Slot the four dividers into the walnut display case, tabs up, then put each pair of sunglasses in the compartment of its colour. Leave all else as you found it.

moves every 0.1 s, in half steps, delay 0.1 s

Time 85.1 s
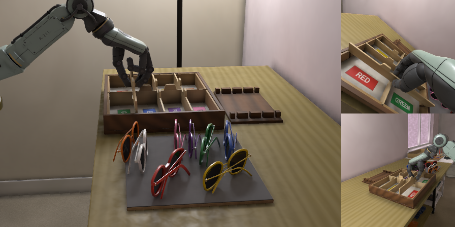C520 R470592577505600501598495519013t519540649i531571649m508572650r486550574e365582558

R500474500495484496500
R498472499495480496500r500499503
R494482494494478498500
R490494486492478498500
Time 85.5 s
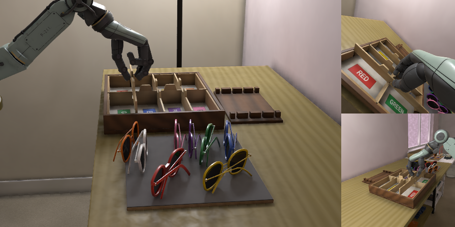C520 R470587576508600497594493534013t519540649i531572649m508572650r486548580e369581558

R489500484493480496500
R488504486495480496500
R492516491496486499500
R497528495
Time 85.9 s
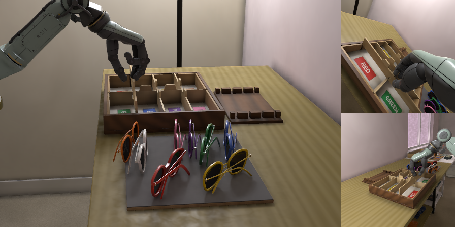C520 R468587573511599495588492547013t519540649i531572649m508572650r486548580e367581557

R499536497500498500500
R501540498i500501501
R500538500
R498534499
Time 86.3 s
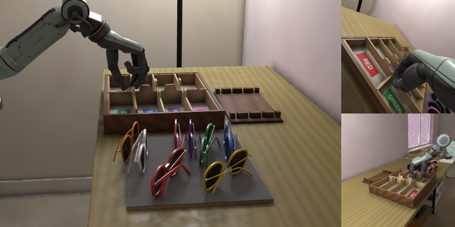C520 R468594573512599495587492548013t519540649i531572650m508572650r486548580e363582557

R498522499
R498516499
Ri501501501
hold
R498514499i501502501
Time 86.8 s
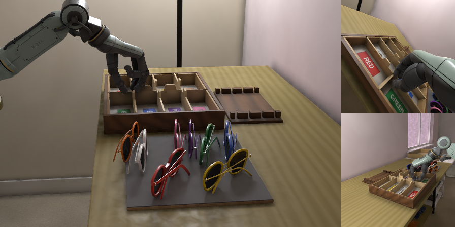C520 R468596573513599496587491548012t519540649i530571650m508572650r486548580e361582557

R498502499
R498486499i501503501
R500464500
R500448500i500500499
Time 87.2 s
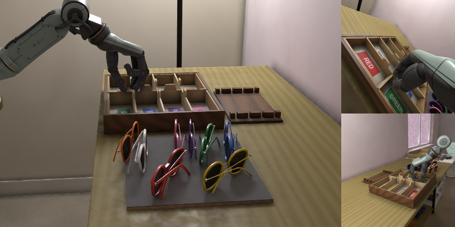C520 R467594573512599495587492548013t519540649i531573651m508572650r486548580e362582557

R500454500
R500468500i499499500
R500484500
hold
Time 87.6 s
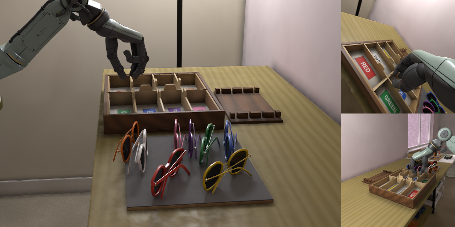C520 R467585573512599495587493548013t519540649i531573650m508572650r486548580e368581557

hold
hold
Rt500498500i500503500
Rt500488503i500516503m499492493
Rt500469503i498534503m498479471
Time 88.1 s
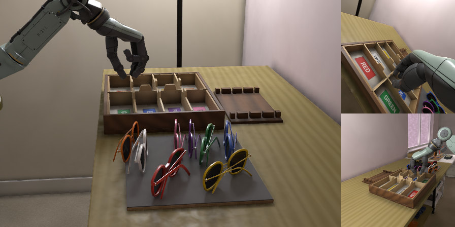C520 R467585573511599495587493548019t519536650i531578651m508570648r486548580e368581557

Rt500457499i495541499m500480452
Rt501462496i491534495m500493455
Rt500476496m501500474
Ri494507498m501500491
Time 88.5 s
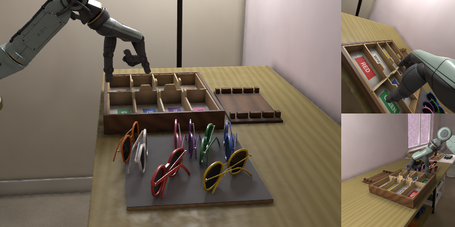C520 R467585573511599495587493548079t520490648i522623649m507552594r486548580e368581557

Rt500497499i497502499m501500496
hold
R500500494498502499500t500503501i500492502m500501498
R502500480494508498500t500506501i500488502
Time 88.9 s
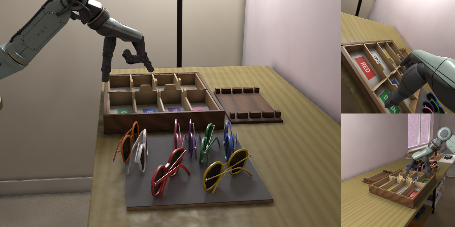C520 R467585573511599494587493548082t519487647i519625648m508552590r486548580e368581557

R506500462489514496500t500509501i500490501
R508500444483518494500t500511501i500492500
R510500432479524493500t500510500i500492500
R512500426477526493500t500511500i500490500
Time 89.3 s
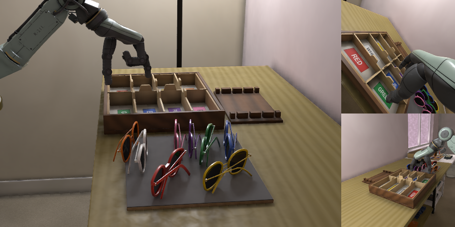C520 R469585562513598483592494538063t519499649i520610650m508552590r486548580e367581557

R510500423475526492500t500510500i500490500
R511502422475526492500t500510500i500490500
R513502422475528492500t500510500i500490500
R513502422475528492500t500509500i500489500
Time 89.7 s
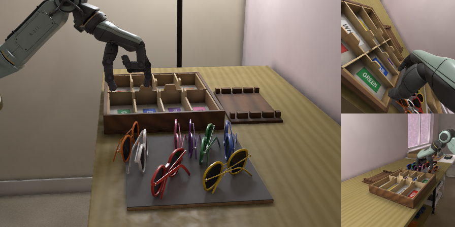C520 R472585542513591462598493517041t519513649i520595650m508552590r486548580e365582557

R513502422475526492500t500509500i500489500
R513502422474526489500t500510500i500489500
R513502422474528489500t500510500i501489500
R513502422475528492500t500510500i500493500
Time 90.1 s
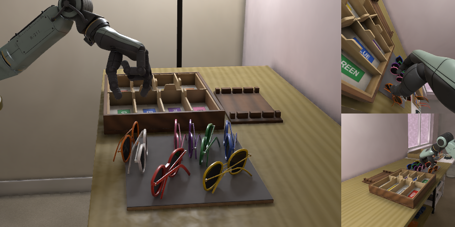C520 R474585524509582444599488498022t519525649i520582650m508552590r486548580e364582557

R514506425475526492500t501510500i501493500
R515516429477524493500t500501499i500496499
R509526446483518494500t500504498i501492498m500500498r500500498
R504532474490508497500t500502500i500499500m500501500r501500500
